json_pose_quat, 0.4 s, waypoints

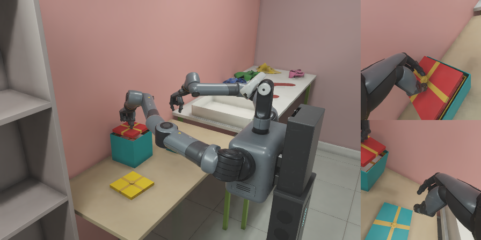R 642 -300 992, 0 0 -100, 97 -22 0, 16, tips 17 24 123, 26 69 125, 6 43 75, -13 40 66. L 777 -42 958, 0 0 -100, -92 39 0, 9, tips 16 -27 123, 25 -63 125, 6 -44 69, -13 -40 62. Base. Camera -289 1113 1698, 49 -77 -42, -84 -54 1
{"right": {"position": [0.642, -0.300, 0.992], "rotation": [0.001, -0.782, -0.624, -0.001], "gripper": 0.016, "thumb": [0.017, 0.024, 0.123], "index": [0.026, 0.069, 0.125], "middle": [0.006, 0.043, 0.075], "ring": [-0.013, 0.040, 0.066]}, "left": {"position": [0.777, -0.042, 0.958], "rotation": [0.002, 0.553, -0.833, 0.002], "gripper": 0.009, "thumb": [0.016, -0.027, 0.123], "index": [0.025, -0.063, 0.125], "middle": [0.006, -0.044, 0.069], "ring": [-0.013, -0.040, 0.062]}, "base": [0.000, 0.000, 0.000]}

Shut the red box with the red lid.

{"right": {"position": [0.642, -0.299, 0.992], "rotation": [0.002, -0.781, -0.624, -0.001], "index": [0.025, 0.069, 0.125], "middle": [0.006, 0.043, 0.074]}, "left": {"position": [0.779, -0.043, 0.942], "rotation": [0.000, 0.554, -0.833, 0.005], "gripper": 0.000, "thumb": [0.017, -0.031, 0.123], "index": [0.025, -0.060, 0.124], "middle": [0.006, -0.044, 0.070], "ring": [-0.013, -0.041, 0.062]}}
